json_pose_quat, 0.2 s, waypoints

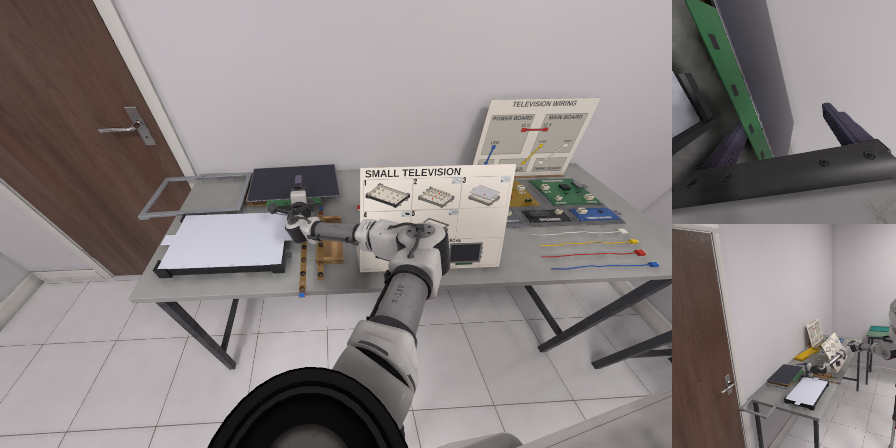R 961 -73 71, 97 -15 -18, 17 -3 98, 100. Base. Camera 248 -20 628, 68 -18 -72, -25 -97 0
{"arm": {"position": [0.961, -0.073, 0.071], "rotation": [0.486, 0.581, 0.500, 0.419], "gripper": 0.100}, "base": [0.000, 0.000, 0.000]}

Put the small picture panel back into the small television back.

{"arm": {"position": [0.960, -0.073, 0.072], "gripper": 0.060}}
